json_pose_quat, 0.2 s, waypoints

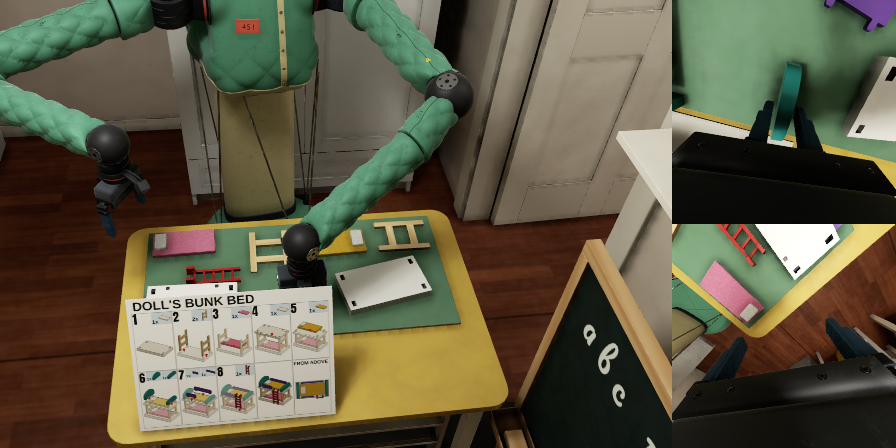R 630 -424 232, 0 0 -100, 81 -59 0, 110. L 836 -52 54, 0 -1 -100, 4 100 -1, 30. Base. Camera 1832 -283 1360, -67 21 -71, 26 97 4
{"right": {"position": [0.630, -0.424, 0.232], "rotation": [0.000, -0.892, -0.452, 0.000], "gripper": 0.110}, "left": {"position": [0.836, -0.052, 0.054], "rotation": [0.000, -0.018, -1.000, 0.003], "gripper": 0.030}, "base": [0.000, 0.000, 0.000]}

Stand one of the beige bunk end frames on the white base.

{"right": {"position": [0.630, -0.425, 0.232], "rotation": [0.000, -0.892, -0.452, -0.001]}, "left": {"position": [0.837, -0.052, 0.060]}}
